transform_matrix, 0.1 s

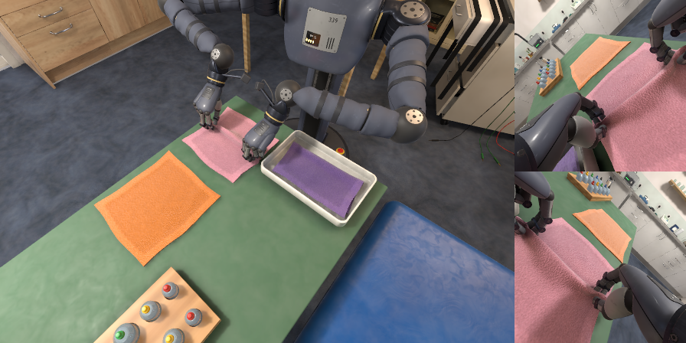R 460 -235 18, 2 0 -100, 99 -10 2, 4, tips 16 41 122, 23 60 125, 6 59 124, -10 42 56, -22 41 51. L 511 -45 18, 2 -1 -100, -92 40 -2, 4, tips 15 -42 122, 23 -61 125, 6 -60 124, -10 -43 56, -22 -42 51. Base. Camera 959 199 679, -49 -26 -83, -46 89 0
right matrix: 0.099 0.995 0.018 0.460 0.995 -0.099 -0.002 -0.235 0.000 0.018 -1.000 0.018; gripper: 0.004; thumb: 0.016 0.041 0.122; index: 0.023 0.060 0.125; middle: 0.006 0.059 0.124; ring: -0.010 0.042 0.056; little: -0.022 0.041 0.051
left matrix: -0.395 -0.918 0.016 0.511 -0.919 0.395 -0.011 -0.045 0.003 -0.019 -1.000 0.018; gripper: 0.004; thumb: 0.015 -0.042 0.122; index: 0.023 -0.061 0.125; middle: 0.006 -0.060 0.124; ring: -0.010 -0.043 0.056; little: -0.022 -0.042 0.051
base: 0.000 0.000 0.000

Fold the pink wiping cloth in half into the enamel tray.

right matrix: 0.099 0.995 0.015 0.459 0.995 -0.099 -0.002 -0.236 -0.001 0.015 -1.000 0.025; gripper: 0.000; thumb: 0.016 0.049 0.119; index: 0.023 0.056 0.123; middle: 0.006 0.054 0.123; little: -0.021 0.042 0.051
left matrix: -0.395 -0.919 0.017 0.511 -0.919 0.395 -0.010 -0.045 0.003 -0.019 -1.000 0.026; gripper: 0.000; thumb: 0.016 -0.047 0.120; index: 0.022 -0.056 0.123; middle: 0.006 -0.057 0.122; little: -0.021 -0.041 0.051
